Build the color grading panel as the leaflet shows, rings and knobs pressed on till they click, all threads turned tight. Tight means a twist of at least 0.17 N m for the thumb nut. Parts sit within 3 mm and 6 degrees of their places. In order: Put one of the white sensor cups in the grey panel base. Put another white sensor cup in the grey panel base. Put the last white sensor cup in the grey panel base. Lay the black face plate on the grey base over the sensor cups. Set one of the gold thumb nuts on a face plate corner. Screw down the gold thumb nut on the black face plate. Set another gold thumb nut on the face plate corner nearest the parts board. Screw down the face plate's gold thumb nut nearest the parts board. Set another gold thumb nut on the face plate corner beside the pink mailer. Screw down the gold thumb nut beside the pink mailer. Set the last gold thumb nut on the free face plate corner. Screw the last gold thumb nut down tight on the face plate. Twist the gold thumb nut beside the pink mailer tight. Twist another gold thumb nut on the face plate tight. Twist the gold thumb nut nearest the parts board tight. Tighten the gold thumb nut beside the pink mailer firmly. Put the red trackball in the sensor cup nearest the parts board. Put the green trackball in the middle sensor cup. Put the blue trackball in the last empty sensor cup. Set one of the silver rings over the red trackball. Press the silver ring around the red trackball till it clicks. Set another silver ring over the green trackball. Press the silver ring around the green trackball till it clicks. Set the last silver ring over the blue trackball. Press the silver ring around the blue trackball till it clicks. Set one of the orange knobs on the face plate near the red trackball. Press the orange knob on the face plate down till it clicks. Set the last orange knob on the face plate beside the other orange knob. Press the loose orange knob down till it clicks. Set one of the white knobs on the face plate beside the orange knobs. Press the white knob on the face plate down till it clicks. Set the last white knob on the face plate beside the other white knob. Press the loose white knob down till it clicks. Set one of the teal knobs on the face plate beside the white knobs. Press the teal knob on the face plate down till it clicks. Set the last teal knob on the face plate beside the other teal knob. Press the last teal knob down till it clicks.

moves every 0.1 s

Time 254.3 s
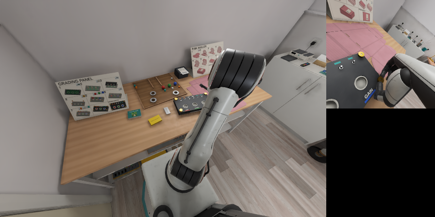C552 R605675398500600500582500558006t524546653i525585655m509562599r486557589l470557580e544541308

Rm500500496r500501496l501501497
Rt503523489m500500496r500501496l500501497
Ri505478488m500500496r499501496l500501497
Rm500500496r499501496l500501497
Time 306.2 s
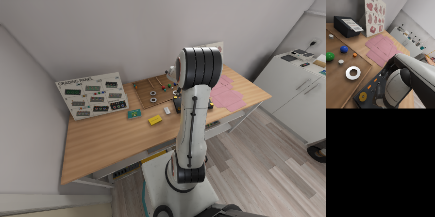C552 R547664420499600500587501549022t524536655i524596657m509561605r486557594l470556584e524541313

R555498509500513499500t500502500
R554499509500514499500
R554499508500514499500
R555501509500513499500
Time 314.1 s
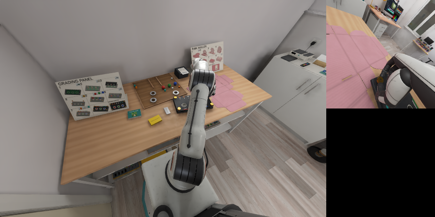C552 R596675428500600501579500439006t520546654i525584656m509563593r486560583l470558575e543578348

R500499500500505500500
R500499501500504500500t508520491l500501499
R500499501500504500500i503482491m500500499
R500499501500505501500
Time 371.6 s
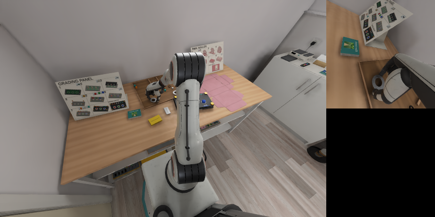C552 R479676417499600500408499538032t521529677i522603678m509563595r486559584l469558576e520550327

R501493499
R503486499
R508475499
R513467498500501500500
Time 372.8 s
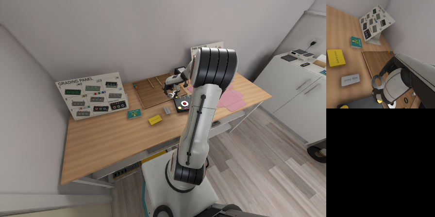C552 R519657411499600501409498542032t522530677i521603678m509563594r486559584l469558576e533542314

R552500492499502499500
R552500491499502499500
R551500491
R551500491499501499500
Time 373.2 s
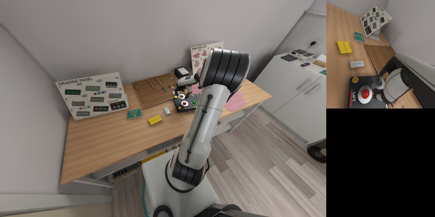C552 R542657407499600501410498544032t521530676i521603678m509563594r486559584l469558576e540543313

R551501492
R550504492500501499500
R545507493500502499500
R538509493
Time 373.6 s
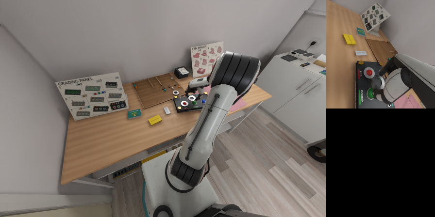C552 R562659404499600501411498546032t521530676i521603678m509563594r486559584l469558576e548545314

R524510495499501499500
R512509498
R503505499
R501502499
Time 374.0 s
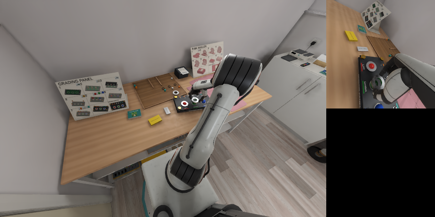C552 R567662403499600500411499546032t521530676i521603678m509563594r486559584l469558576e552548316

hold
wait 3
R499499499
R498499499
hold
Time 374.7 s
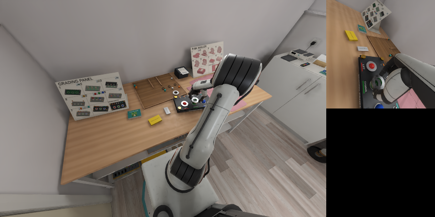C552 R567662403500600500411500546032t521530676i521603678m509563594r486559584l469558576e552548316

hold
hold
R499503499
R498507499
R498511499
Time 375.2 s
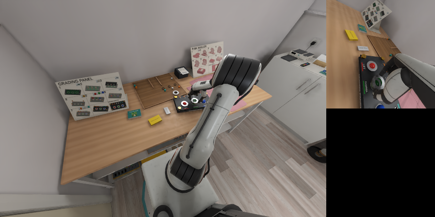C552 R566665403499600500411500547032t521530676i521603678m509563594r486559584l469558576e552548317

R499513499
R500511499
R500506499t500504500i500496499
Rt500501500i500499500
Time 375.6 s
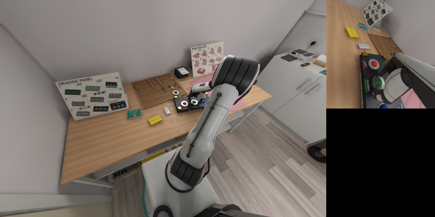C552 R567669403499600500411500547033t521529677i521603678m509563594r486559584l469558576e553550318

R499500499t500501500i500501500
Rt500500499i500502500
Rt500499500i500503500
Rt500498500i500503500
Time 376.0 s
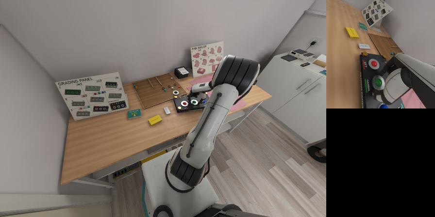C552 R566669403500600500411500547036t521527676i521605678m509563594r486559584l469558576e553550318

Rt500497500i500504500
hold
Rm500499503r500499503l500499502
Rm500499507r500497504l501498504
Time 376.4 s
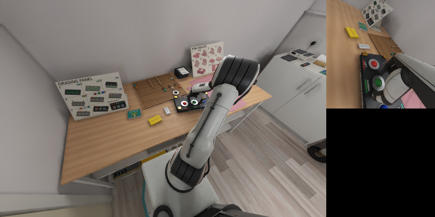C552 R566669403500600500411500547039t521525676i521609678m509562596r486559585l469557578e553550318

Rm500500508r500497505l501498504
Ri500499500m500500507r500498504l501498504
Rr500500503l500500502
Rm500500502r500500503l501500503
Rm500500501
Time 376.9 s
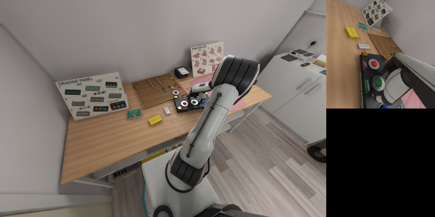C552 R566669403500600500411500547039t521525676i521608678m509562604r486556592l470555583e553550318

Rr500501502
R499496499r500501502l500500501
R500492499t500503500i500497500
R500491499t500509500i500491500
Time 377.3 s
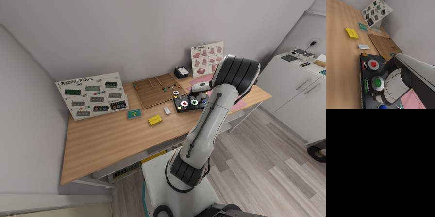C552 R567667403500600500411500547036t521526676i521606678m509561605r486557594l470555585e553549318

R501493500t500502500i500498500
R500496500500501500500t501511499i501489498m500500499r500500498l500501498
Rt500501500i500497500m500500501r499500500l501500500
Rt500503500i500496500r500500501l500500501
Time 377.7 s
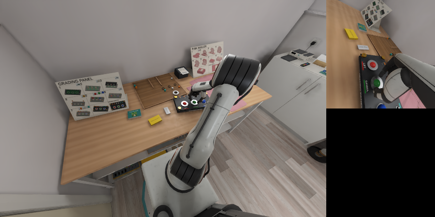C552 R567666403500600500412500547025t521534676i522599678m509561605r486557593l470555584e552549317

R499501499t500502501i499498501r500500501
R499503499
R499504499t501508498i501490498m500501499r500500499l501500499
R499502499t500501500i500499500m500501500r499500500l501500500
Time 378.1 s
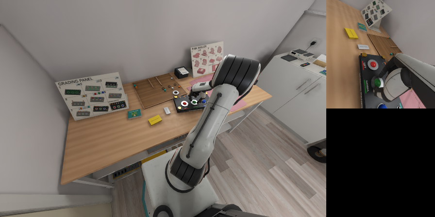C552 R567667403500600500412500547018t522538676i522594678m509562605r486557593l470555585e552549318

R498501499r499500500
R498504499r500500501
R499507499
R500509498i499502500
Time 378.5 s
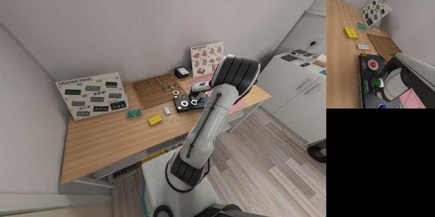C552 R566667404500600500412500547020t522537676i522595678m509562605r486557594l470555585e552549318

R500512498t500499500
R499514499
R498516499t499498501
Rt499498501
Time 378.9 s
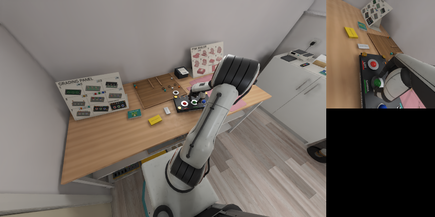C552 R567668404501600500412501548020t522538676i521596678m509562605r486557594l470555585e552549319

R499516498t500501500i500497499r500500499l500500499
Rt500507499i501491498m500500496r500500496l500500497
Rt501513498i502485497r500500496l501500496
R499513499t501516497i502483496r500500497l501501497
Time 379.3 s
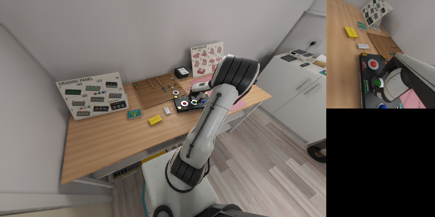C552 R567668404501600500412501548018t522538676i522593677m509562602r486557590l470556582e552549319

R499501500500500501500t501510498i502489497r500500499l501500500
R497488503500500500500t500502500i501500500m500500502r500500502l500500502
R488477512t499490501i499512501m500500503r500500503
R479471522501499501500t499483501i498520501m500500503r500500503l500500503
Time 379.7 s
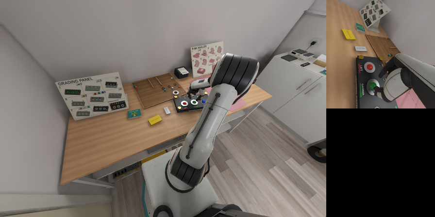C552 R563661408501600500412501548026t521534676i522600678m509562604r486557592l470556583e550548317

R471480531500498500500m500500502
R466489537500497500500i500507500
R463495540501497501500
R463498539501497501500
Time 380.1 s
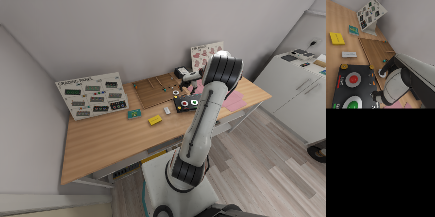C552 R549657423500600500410501544042t521523677i521611678m509562605r486557594l470556585e546551324

R463502539501497501500
R464508539502497501500
R470516533502498501500
R476521526502498501500
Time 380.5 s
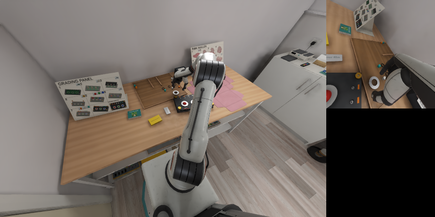C552 R534662439500600499408500540043t521523677i521611678m509562605r486557594l470556585e542561336

R486520515502498501500
R494515506502498501500
R499507501
R500502499
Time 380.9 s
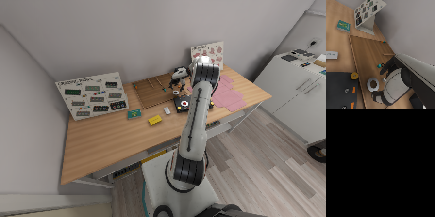C552 R531667442499600500407499538043t521523677i521611678m509562605r486557594l470556585e542567341

hold
hold
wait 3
R501499499
hold
